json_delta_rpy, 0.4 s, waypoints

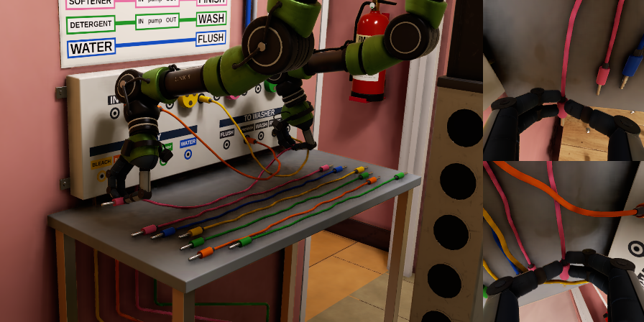R 474 -211 60, 25 -28 -93, 97 2 25, 4, tips 0 -9 126, 12 10 130, -12 12 132. L 471 366 53, 15 29 -94, -99 12 -12, 4, tips 0 9 126, 12 -11 130, -12 -13 131. Base. Camera -532 1157 530, 63 -72 -29, -75 -66 4

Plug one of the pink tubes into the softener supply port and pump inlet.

{"right": {"position": {"x": -2.1, "y": 25.3, "z": 103.6}, "rotation": {"roll": -3.2, "pitch": -8.6, "yaw": 26.8}, "grip": 0.00, "thumb": {"thumb_x": 0.0, "thumb_y": 18.8, "thumb_z": -14.0}, "index": {"index_x": 0.0, "index_y": -17.0, "index_z": -11.0}, "middle": {"middle_x": 0.0, "middle_y": -21.0, "middle_z": -14.0}}, "left": {"position": {"x": 0.9, "y": -39.4, "z": 64.4}, "rotation": {"roll": -0.3, "pitch": 0.7, "yaw": -25.1}, "grip": 0.00, "thumb": {"thumb_x": 0.0, "thumb_y": -13.1, "thumb_z": -8.1}, "index": {"index_x": 0.0, "index_y": 13.0, "index_z": -8.1}, "middle": {"middle_x": 0.0, "middle_y": 15.0, "middle_z": -9.0}}, "base": {"forward": 0.2, "left": 0.0, "turn_left": 0.0}}
